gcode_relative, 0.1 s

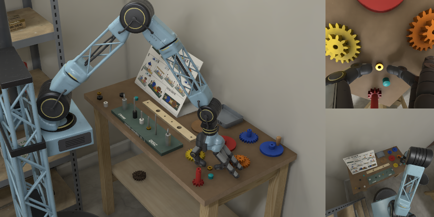R 588 -378 11, 3 -5 -100, 61 -79 6, 34, tips 0 -30 158, 30 121 160, 0 27 160, -30 124 157. Base. Camera -333 -1745 1321, 39 76 -53, 89 -46 0

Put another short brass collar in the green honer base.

G91 G1 X0.0 Y0.0 Z0.0 A0.0 B0.0 C0.0 S29.9
M100 (thumb) 0.0 -1.2 1.1
M100 (index) 0.0 1.2 -1.4
M100 (middle) 0.0 4.2 1.2
M100 (ring) 0.0 1.0 -2.0
